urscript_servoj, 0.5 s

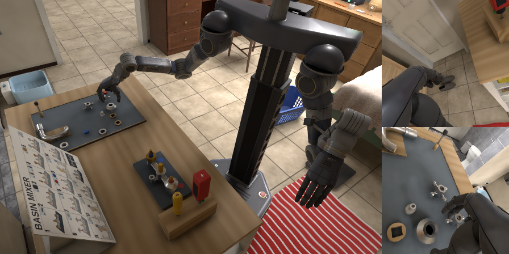R joints 94 43 -64 93 19 -79 36, 384 -588 902, 0 0 -100, 50 -86 0, 65, tips 15 7 124, 24 86 125, 6 87 125, -10 41 66, -21 39 59. L joints 75 30 -33 130 44 -115 -8, 346 350 1017, 0 0 -100, -100 0 0, 96, tips 15 12 123, 21 -106 124, 4 -106 125, -13 -107 122, -28 -104 102. Torso joints 600. Base. Camera 937 320 1693, -58 -43 -70, -62 78 4
servoj([1.6424, 0.7553, -1.1232, 1.6164, 0.3278, -1.3814, 0.6370]) # right
rq_move(84) # right
set_thumb([0.015, 0.007, 0.124]) # right
set_index([0.024, 0.086, 0.125]) # right
set_middle([0.006, 0.087, 0.125]) # right
set_ring([-0.010, 0.041, 0.066]) # right
set_little([-0.021, 0.039, 0.059]) # right
servoj([1.3132, 0.5180, -0.5694, 2.2717, 0.7731, -2.0054, -0.1397]) # left
rq_move(0) # left
set_thumb([0.015, 0.012, 0.123]) # left
set_index([0.021, -0.106, 0.124]) # left
set_middle([0.004, -0.106, 0.125]) # left
set_ring([-0.013, -0.107, 0.122]) # left
set_little([-0.028, -0.104, 0.102]) # left
set_torso([0.600])
set_base([0.000, 0.000, 0.0000])

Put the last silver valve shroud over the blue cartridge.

servoj([1.6066, 0.7105, -1.1478, 1.5611, 0.2649, -1.3233, 0.6653]) # right
set_middle([0.006, 0.086, 0.125]) # right
set_ring([-0.010, 0.040, 0.066]) # right
set_base([0.000, 0.000, 0.0002])
